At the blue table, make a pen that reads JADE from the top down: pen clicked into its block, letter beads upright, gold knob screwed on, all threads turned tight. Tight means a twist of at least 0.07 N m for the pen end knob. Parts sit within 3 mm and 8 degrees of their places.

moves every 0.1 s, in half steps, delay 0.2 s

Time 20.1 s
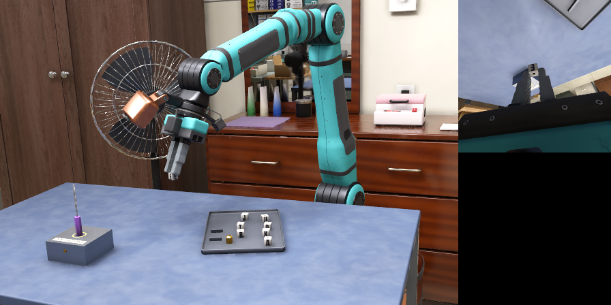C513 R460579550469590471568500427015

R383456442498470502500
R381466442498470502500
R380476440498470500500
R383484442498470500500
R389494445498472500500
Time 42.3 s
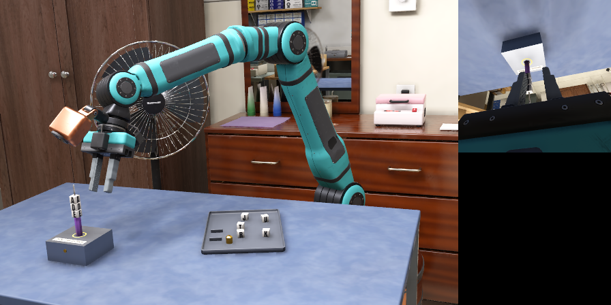C513 R427585538483589458593500462028

R633530547502496498500
R633530547502496498500
R633530549502496498500
R633530547502496500500
R633530547502496500500
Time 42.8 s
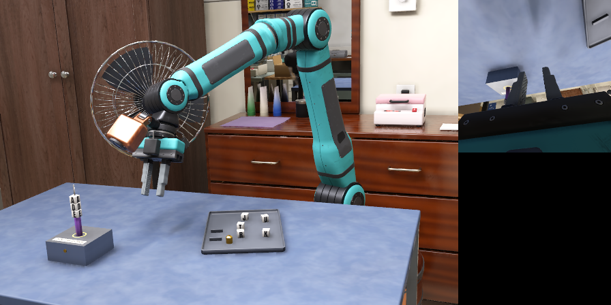C513 R454592548484589458593500465028

R631532547500496500500
R631532549500496498500
R629534549500496498500
R625534549502496498500
R619536548
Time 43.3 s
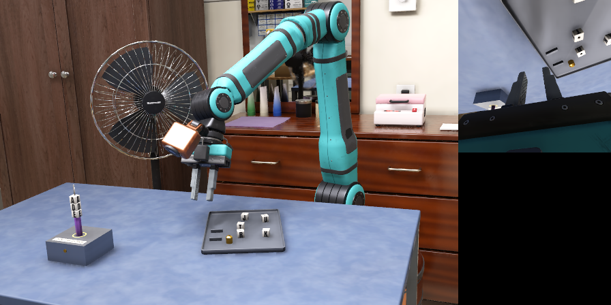C513 R481599557485589458594500467028

R598530542
R575524534
R544514520500498500500
R523506510
hold
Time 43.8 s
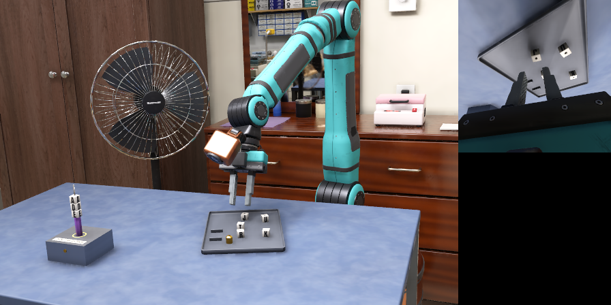C513 R502606566486590458595500468028

hold
hold
R500512502
R500528502500498500500
R500538502
R500538502
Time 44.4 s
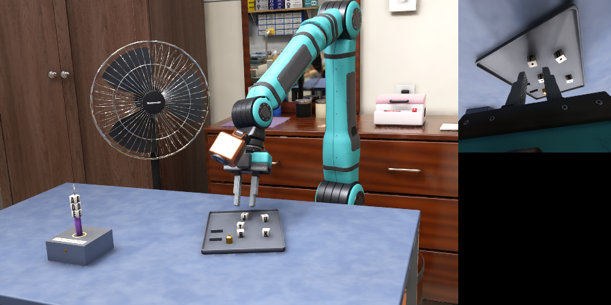C513 R504607566486590458595500469028

R502526502
hold
hold
R502498502500500500472
hold
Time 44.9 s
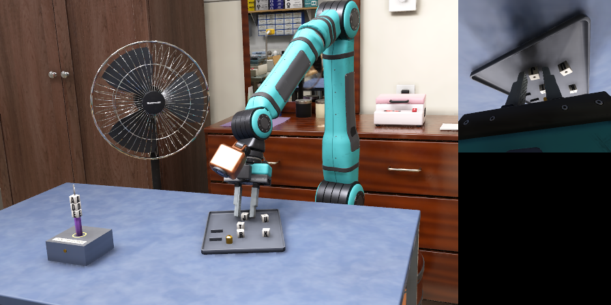C513 R504614566487590458595500470028

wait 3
R500496502
hold
hold
R498474500
R492448497
R469424487500502500500
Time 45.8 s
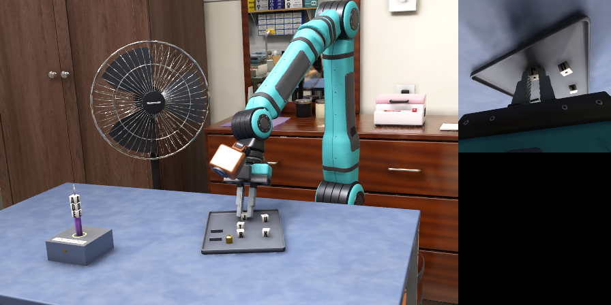C513 R504614566487590458595500470015

R444414477
R417418463
R398426455500504500500
R389434451
R385434450
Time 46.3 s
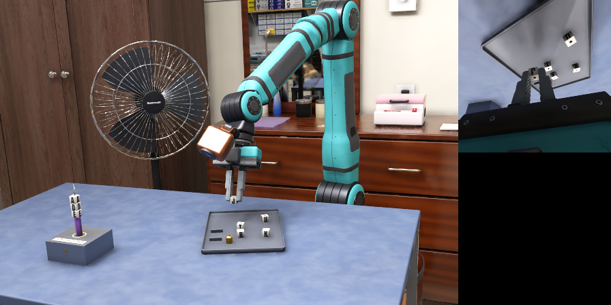C513 R496601563487590459595500469015

R385436450498504502500
R385436450
R385436450498504502500
R385436450500504500500
R383436450500504500500
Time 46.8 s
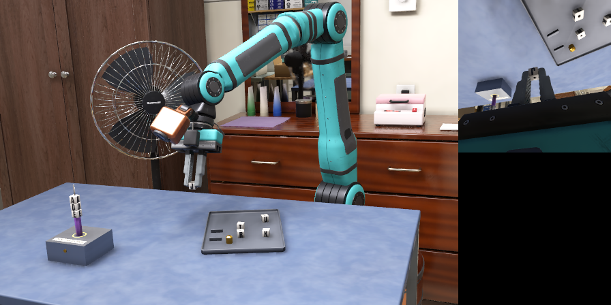C513 R472587552486590459594499467015

R383438450500504500500
R381444448498504502500
R379452448498504502500
R377462446
R377470446500504502500
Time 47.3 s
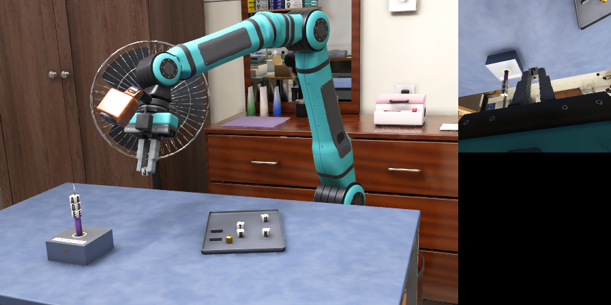C513 R447575541485590460593499464015

R377480446
R383492450498504502500
R410510460
R441522473498502500500
R471518488
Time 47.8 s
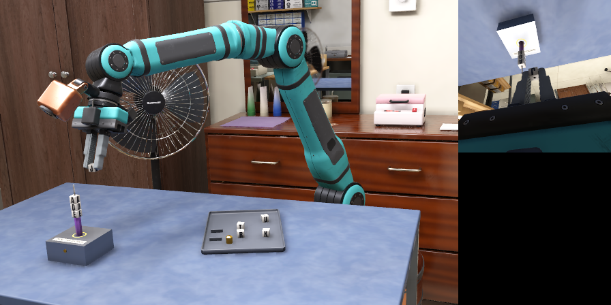C513 R421570530484590460593500462015

R488508497
hold
hold
hold
R502502502
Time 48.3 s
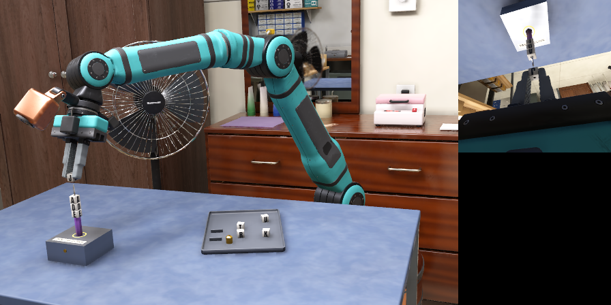C513 R413573526484590460592499461015

R502508502
R502514502
R502516502
R502512502
hold
hold
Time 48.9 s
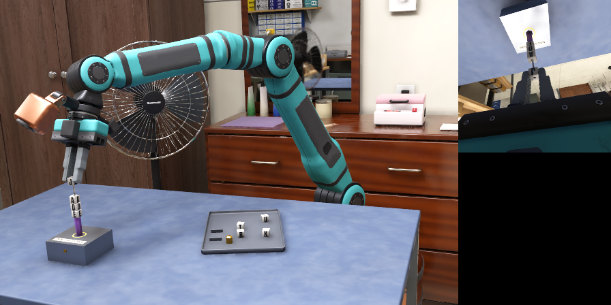C513 R413576526484590460592499461015

hold
R502506502
R502516502
R500524502
R500524502
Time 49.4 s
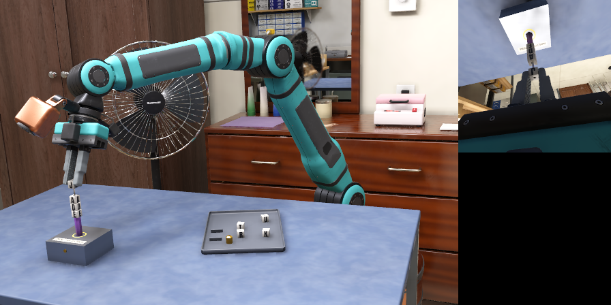C513 R413577526484590460592499461015

hold
R502504502500500500513
hold
hold
hold
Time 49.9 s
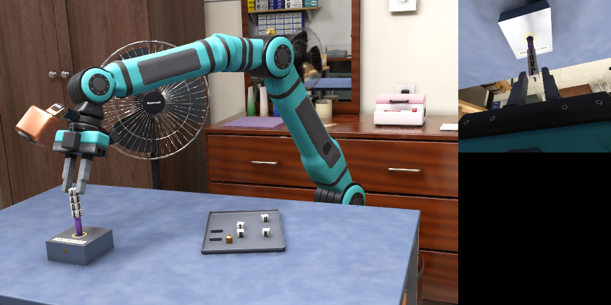C513 R413581526484590460592499461028

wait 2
R508482519
R519470536500498502500
R545464550504492502500
R573470550508482501500
R593498534514472501500
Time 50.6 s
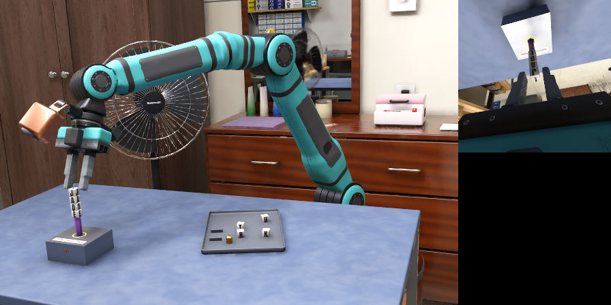C513 R414579529484590460592500462028

R606522515518464500500
R612540500520460500500
R614546494520458502500
R614546494522458502500
R614546494522458500500
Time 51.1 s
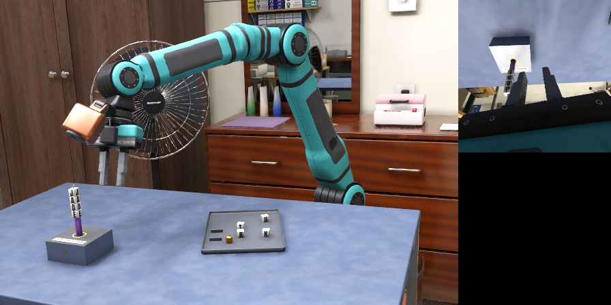C513 R436583533491594468599504487028

R614548494522458500500
R614548494520458500500
R614546496520458500500
R612548496520458500500
R616548496520458500500
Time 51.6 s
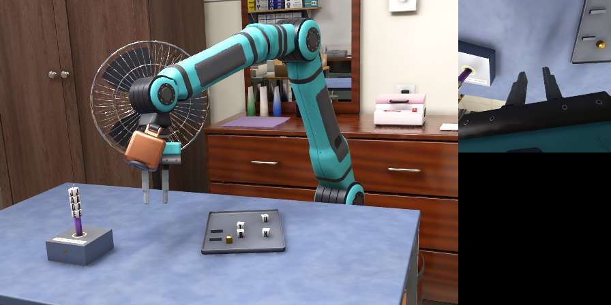C513 R458592532497598480599506515028

R620548498520458500500
R623546501518462500500
R617542504516468501500
R599534506514474501500
R577526505510482499500
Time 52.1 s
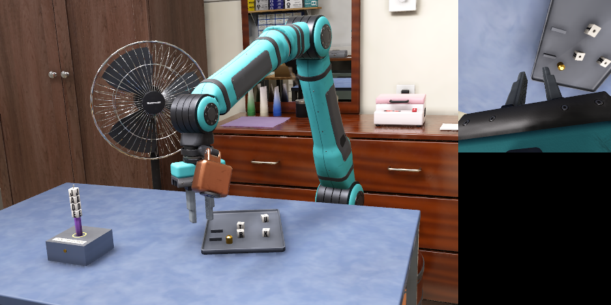C513 R482603531500600494590502544028

R547514504506490499500
hold
hold
R504498502
hold
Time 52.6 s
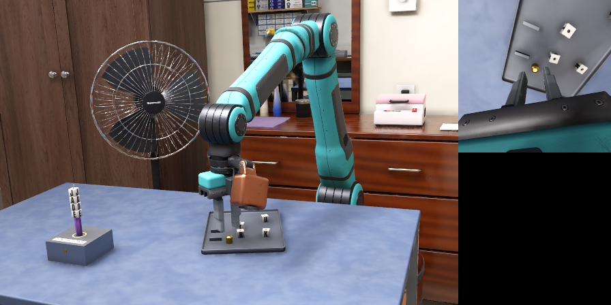C513 R494607532500600500585500553028

hold
R502512502
R502528502
R502538502
R500536502
R500524502
hold
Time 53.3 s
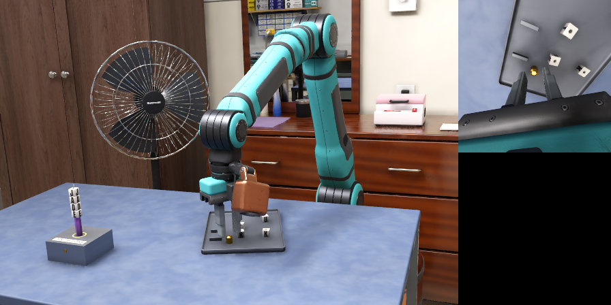C513 R494612532500600500585500553028

hold
R502498502500500500472
hold
hold
hold
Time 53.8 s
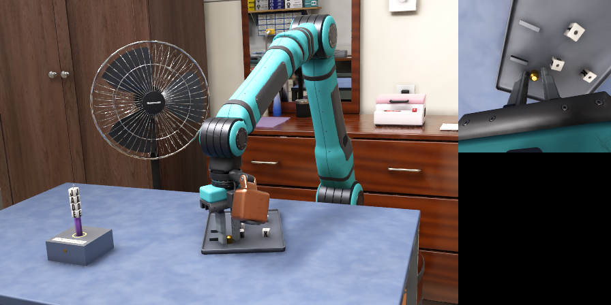C513 R494615532500600500585500553014

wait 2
R500476500500496500500
R494452501500492500500
R478426500498482500500
R458414500498472500500
R438418497500462500500
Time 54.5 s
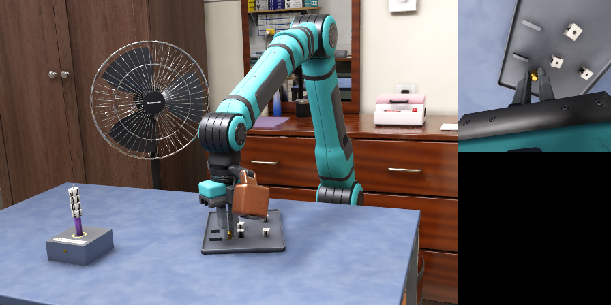C513 R494611531500600500583499556014

R426430498500456500500
R419440497500454500500
R417442497500454502500
R415442497500454502500
R417442497500454502500
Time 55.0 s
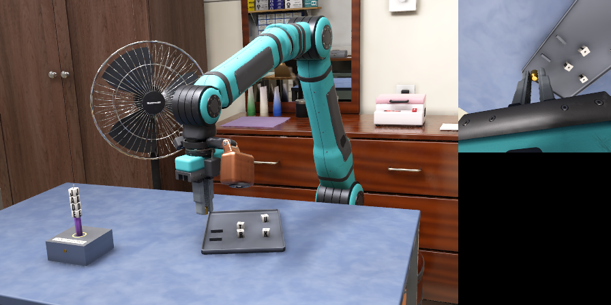C513 R480596531501600500564500577014

R417444497500454500500
R417444497500452500500
R417444497500452500500
R417446497500454502500
R417446497500454502500
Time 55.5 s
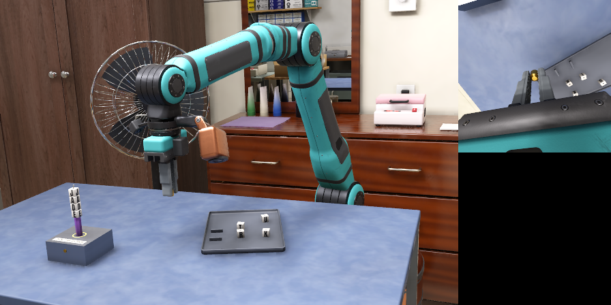C513 R462584530501600500534500594014

R415448497500454502500
R415452497500454500500
R413458497500454500500
R413466497500454502500
R411474496500454502500
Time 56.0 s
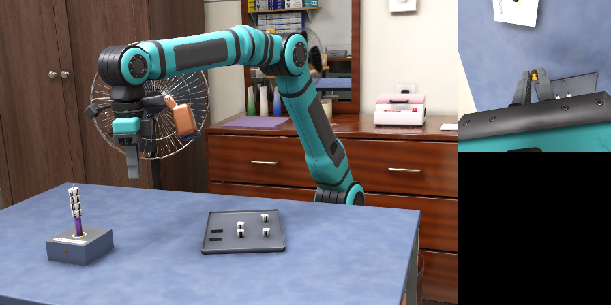C513 R444574529501600500500500600014

R409482496500454502500
R407490496500454502500
R409496498500454502500
R413502497500458500500
R434514498500468500500
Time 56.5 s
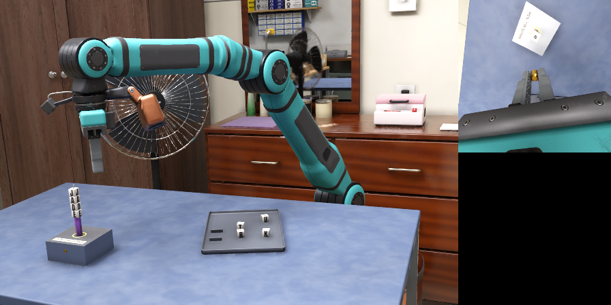C513 R425570527500600500467500594014

R456524500500478500500
R478520502500488502500
hold
hold
hold
